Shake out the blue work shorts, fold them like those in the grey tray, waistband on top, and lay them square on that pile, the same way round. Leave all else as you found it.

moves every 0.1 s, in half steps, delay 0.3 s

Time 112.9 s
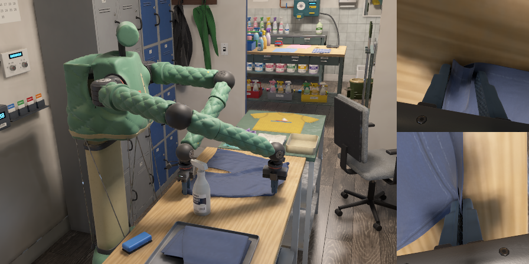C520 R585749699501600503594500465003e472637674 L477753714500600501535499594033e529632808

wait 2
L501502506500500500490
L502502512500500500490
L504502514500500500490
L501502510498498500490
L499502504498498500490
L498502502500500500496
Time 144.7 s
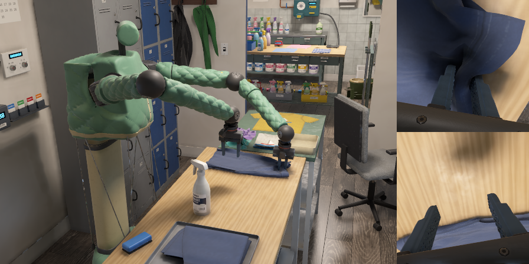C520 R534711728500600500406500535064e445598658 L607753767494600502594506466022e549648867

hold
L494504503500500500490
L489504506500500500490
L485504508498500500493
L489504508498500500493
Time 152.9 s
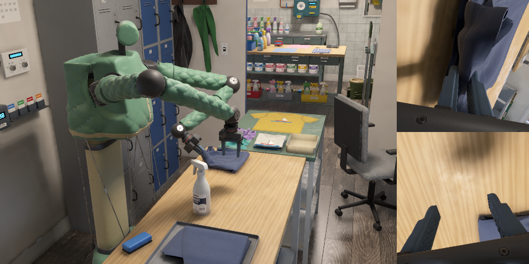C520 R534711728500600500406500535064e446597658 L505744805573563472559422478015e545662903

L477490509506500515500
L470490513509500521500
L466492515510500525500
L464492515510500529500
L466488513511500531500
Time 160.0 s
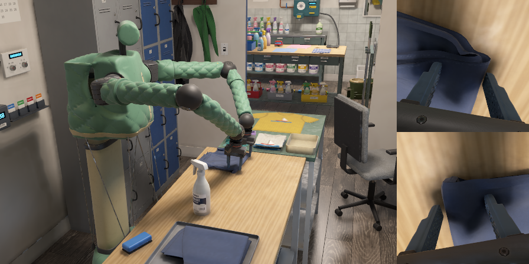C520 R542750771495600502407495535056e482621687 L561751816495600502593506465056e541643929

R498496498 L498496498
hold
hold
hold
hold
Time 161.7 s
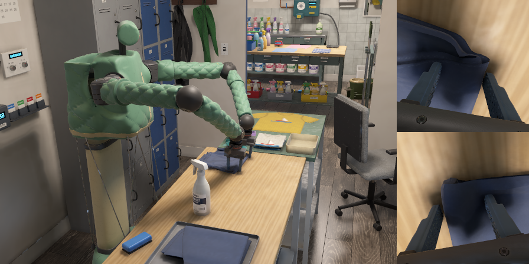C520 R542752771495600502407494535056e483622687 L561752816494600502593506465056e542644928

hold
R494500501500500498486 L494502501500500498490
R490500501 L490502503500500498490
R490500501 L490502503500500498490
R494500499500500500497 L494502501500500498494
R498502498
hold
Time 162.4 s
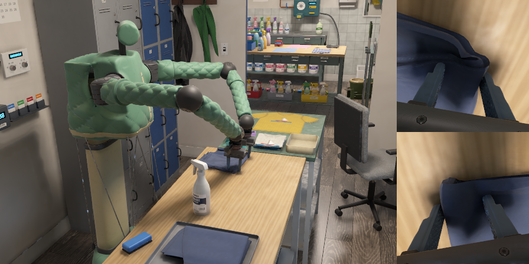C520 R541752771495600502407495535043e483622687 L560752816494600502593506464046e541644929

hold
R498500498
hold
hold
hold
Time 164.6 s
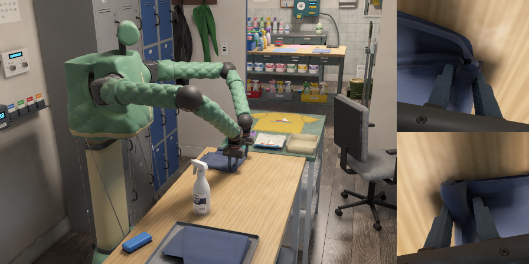C520 R540751772495600502407495535027e482622687 L559752817495600501593505464027e541644930

R494504501500500500490 L494502503500500500491
R496504499500500500493 L496502503500500500491
R498504498500500500493 L498504502502500500491
R497504496500500498494 L496504503502500500494
R497506496500500500494 L496504501502500500494
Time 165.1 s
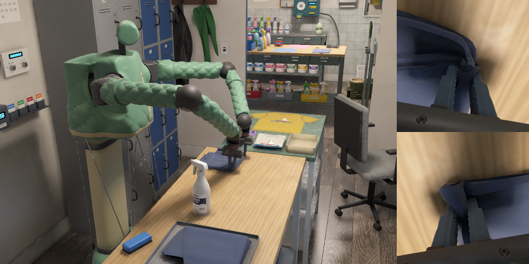C520 R539751772495600502407494535012e482622687 L558751817495600501593505464015e541644930

R497506496500500500494 L496504503500500500495
L496506503500500500495
L496506503502500500495
hold
hold
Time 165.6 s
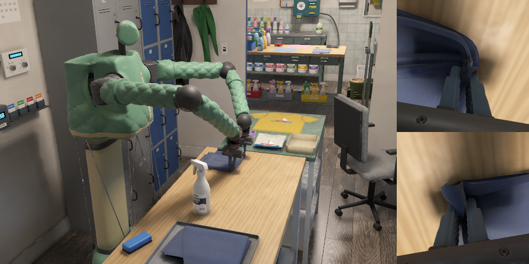C520 R539751772495600503407494535011e482622687 L558751817495600501593504464009e541644930

hold
R496484499498498498500 L495482505502498502500
R496462499 L495458505502496502500
R496444499498498498495 L492444503502494500500
R496438499498498498495 L490438501500496500500e501472504
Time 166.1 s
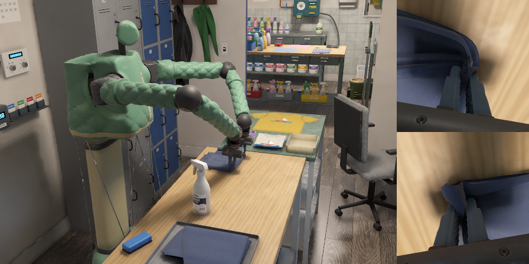C520 R539751772495600503407494535011e482622687 L558751817495600501593505464009e541644930

R492438499500496498495 L488438502500496500500
R492440499500496498500 L488438502
R492440499500496498500e494472499 L484440504500496498500
R492442499500494498500 L484440504500494498500
R492442499500494498500 L482444505500494498500
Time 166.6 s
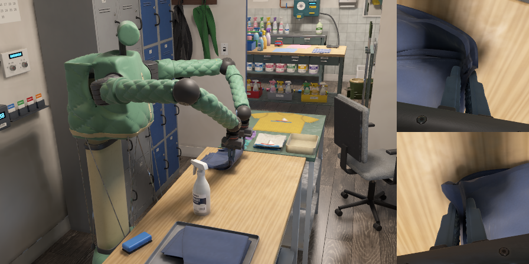C520 R538737772496600501406496533009e479614685 L556738818495600502595505468008e540638933

R492444499497494496500 L480444503500494498500
R493442497497492496500 L480440503499492496500
R492442497500492498500 L480440503501492496500e498476502
R493440497500492498500e489476496 L482440501502492498500e500474500
R495440497500490498500e492474499 L482440499500492500500e500478498
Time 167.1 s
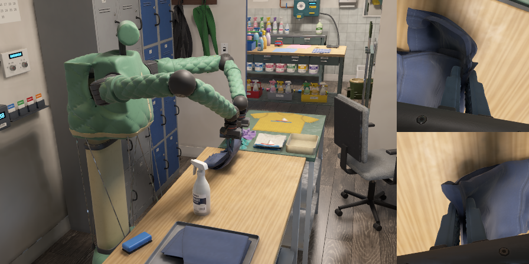C520 R537723773498600500404498528009e476604683 L552723819497600500596503473008e538632938

R495438495500490498500 L482440499500490500500e500480498
R493444493500490500500 L480444499500490498500e499482496
R497440490500490498500 L481440495500488498500
R499440490500488498500 L481440495500488498500
R501438490500486498500 L479440493502488500500
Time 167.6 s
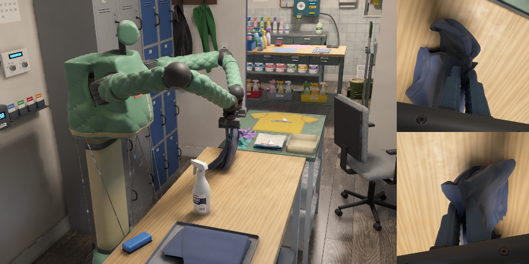C520 R536709772500600500402500520009e471595681 L548709819498600500598502480008e536625941

R500442488500486500500 L479442493502486500500
R502442486500486500500 L480442489500486500500e504476485
R504444485500486500500 L480444489500486500500
R506444483498484500500 L480442485500484500500
R507444481498484500500 L481444483502482500500
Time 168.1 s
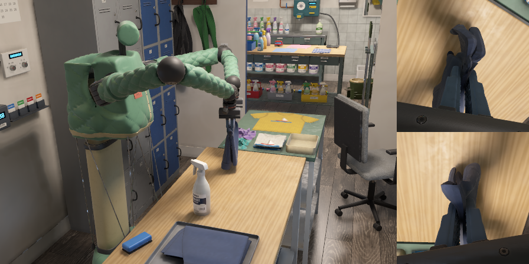C520 R536694770501600500400501509009e465589677 L544694818500600500600500491008e535619942

R511442478500482500500e492490497 L483444480502482500500
R513444476500480500500 L480444477500482500500
R515444476500478500500 L480444473500480500500
R513448478500480500500 L482448474500480500500e509476466
R508466485500488500500 L487468482500486500500e507482477
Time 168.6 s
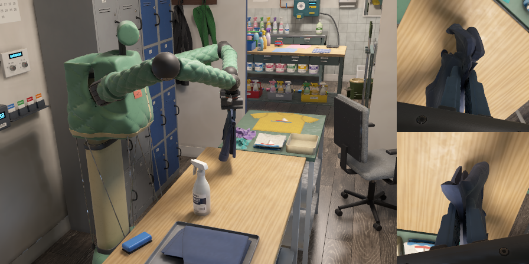C520 R539680765501600500400501495009e460584675 L539680813500600500600500506008e536612939

R501486492500494500500
hold
R498496500
L498496500
hold
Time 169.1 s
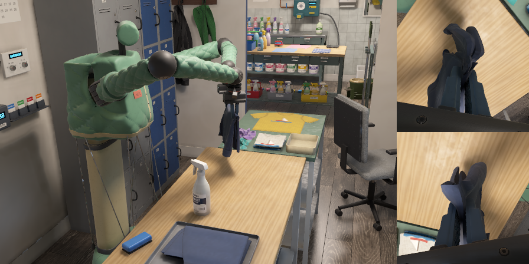C520 R542672761500600500401500483009e457582673 L537672809500600500599500517008e536606935

hold
hold
hold
hold
hold
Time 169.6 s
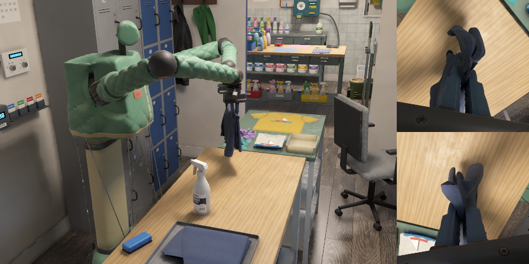C520 R542672761500600499401500483009e457582673 L537672809500600500599500517008e536606935

hold
hold
hold
hold
hold
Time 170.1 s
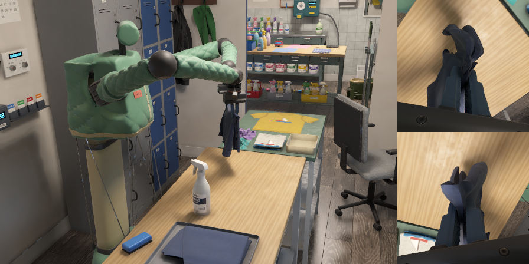C520 R542672761500600499401500483009e457582673 L537672809500600500599500517008e536606935

hold
hold
hold
hold
hold
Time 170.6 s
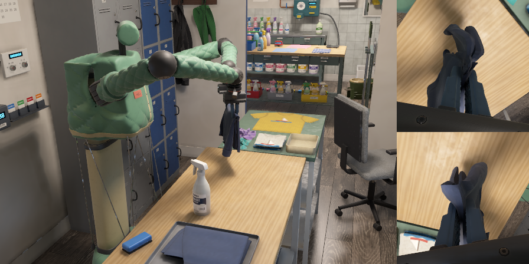C520 R542672761500600499401500483009e457582673 L537672809500600500599500517008e536606935

hold
hold
hold
hold
hold
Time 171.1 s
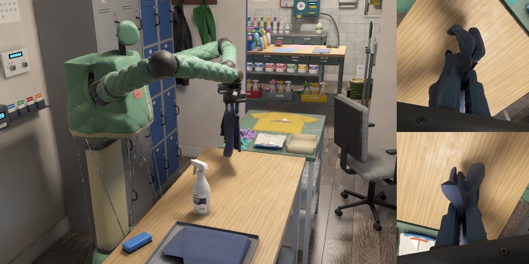C520 R542672761500600499401500483009e457582673 L537672809500600500599500517008e536606935

hold
hold
hold
hold
hold
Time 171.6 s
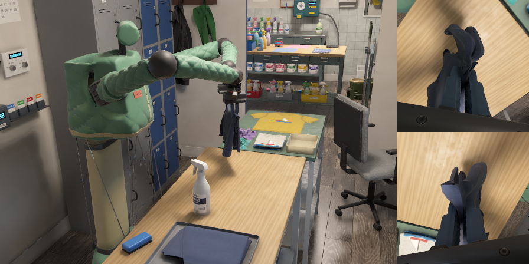C520 R542672761500600499401500483009e457582673 L537672809500600500599500517008e536606935

hold
hold
hold
R507472491500490500500 L490472487500490500500
R515446482500482500500 L484448476500480500500
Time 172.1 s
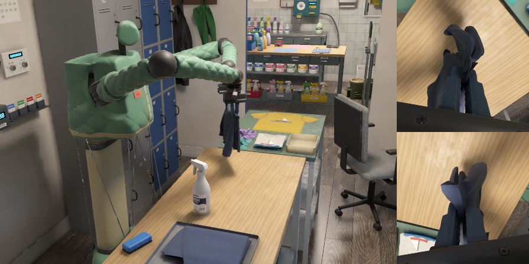C520 R542672761500600499401500483009e457582673 L537672809500600500599500517008e536606935

R518432473500476500500 L481434466502476500500
R516438473500476500500 L478436463502478500500
R518436473500476500500 L478436461500476500500e507464454
R518440473500476500500 L482438462500476500500e506464457
R519440475500476498500 L484440462500476500500e505466453
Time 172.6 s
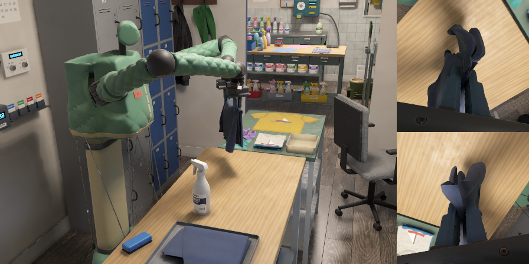C520 R545663758500600499404500471009e455580672 L535663804500600500596500530008e537602931

R519440475500474500500 L482442458500476500500e507470448
R518440473500474500500 L481442454500474500500e506470447
R518444473500476500500 L481444452500474500500e504466445
R518444473500476500500 L482444450500474500500
R520444473500474500500 L484444448500476500500
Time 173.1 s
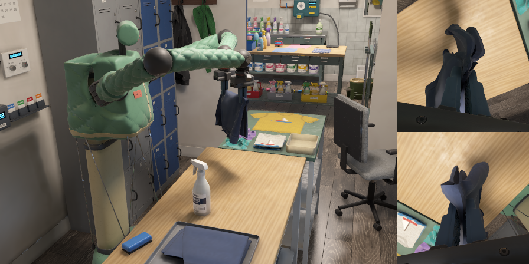C520 R551648751500600500413500451009e452578672 L531648794500600500587500549007e538591921

R518446471500474500500 L484446446500476500500
R518446471498474498500e512498510 L486446444500474500500
R518448471498474498500e512498510 L488448443500474500500
R518448471500472500500e514500512 L487450441500474500500
R516450469500474500500e516506510 L487452439498474500500
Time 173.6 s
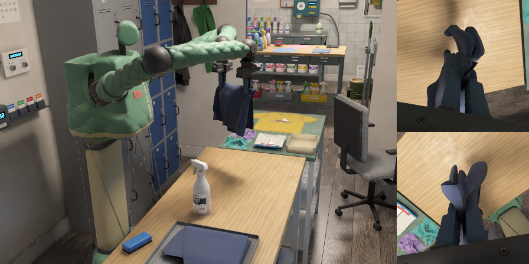C520 R556634744500600500426500433009e451577672 L527635781500600501574500567007e537581907

R518450469500472500500e516506510 L488452435498472498500
R516454469500472500500 L488454433500472498500
R514456470498472500500 L488458431500472500500e488472421
R511458468498472500500 L487460427500472500500e488476419
R509460468500472500500 L487462429498472500500e486480419
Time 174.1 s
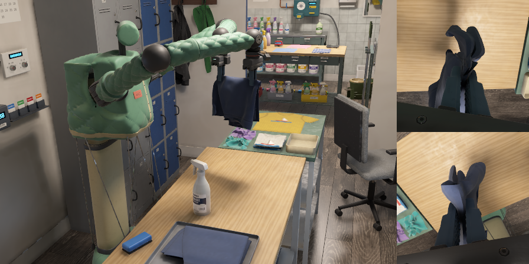C520 R562622735501600500444500417009e451575672 L525623764500600500556500583007e535571892

R509464466500472500500 L489464425498472500500e485484415
R507468469500474500500 L489468429500474500500
R504478483498482498500 L491480455500482498500
R501490496 L496490484
hold
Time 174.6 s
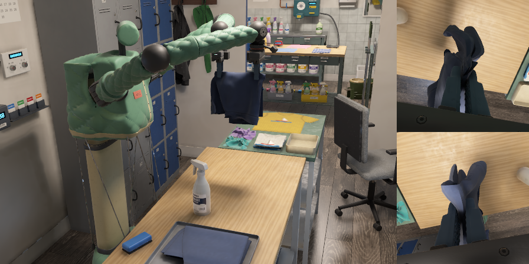C520 R565613726500600500465500406009e450574672 L522614745499600501535500594007e530563873

hold
hold
hold
R496496501 L496498501
R496496503 L496498503
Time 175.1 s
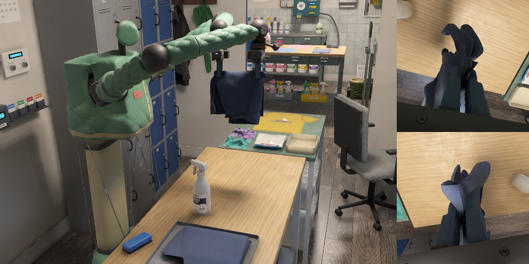C520 R566612725501600499470499405009e450574672 L522612741500600500530500596007e528561867

hold
hold
hold
hold
hold
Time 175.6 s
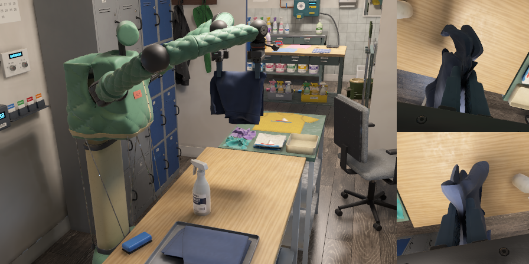C520 R565612724501600499470500405009e450574672 L522613740500600501530499595007e528561867

B500498500
B500494500
B500490500
B501487500
B501483500
